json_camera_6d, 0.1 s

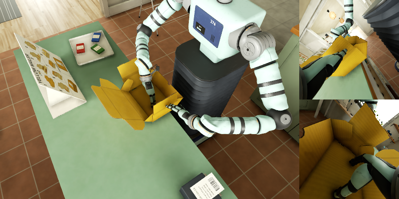R 8 -6 1143, 1 58 81, 25 78 -56, 81, tips 14 -7 103, 18 90 104, 4 90 105. L 148 97 1013, -16 39 90, 67 72 -19, 24, tips 46 -87 62, 22 -121 81, 4 -128 86. Base. Camera 1775, -1 -56 -83
{"right": {"position": [0.008, -0.006, 1.143], "rotation": [0.967, -0.214, 0.139, 0.255, 0.785, -0.565], "gripper": 0.081, "thumb": [0.014, -0.007, 0.103], "index": [0.018, 0.090, 0.104], "middle": [0.004, 0.090, 0.105]}, "left": {"position": [0.148, 0.097, 1.013], "rotation": [0.725, -0.574, 0.381, 0.669, 0.719, -0.191], "gripper": 0.024, "thumb": [0.046, -0.087, 0.062], "index": [0.022, -0.121, 0.081], "middle": [0.004, -0.128, 0.086]}, "base": [0.000, 0.000, 0.000]}

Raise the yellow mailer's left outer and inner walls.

{"right": {"position": [0.007, -0.003, 1.150], "rotation": [0.968, -0.213, 0.134, 0.251, 0.801, -0.543], "gripper": 0.081, "thumb": [0.014, -0.006, 0.104], "index": [0.018, 0.089, 0.104], "middle": [0.003, 0.086, 0.107]}, "left": {"position": [0.169, 0.114, 0.995], "rotation": [0.688, -0.602, 0.406, 0.699, 0.699, -0.149], "gripper": 0.025, "thumb": [0.046, -0.088, 0.063], "index": [0.022, -0.121, 0.081], "middle": [0.004, -0.130, 0.084]}, "base": [0.000, 0.000, 0.000]}
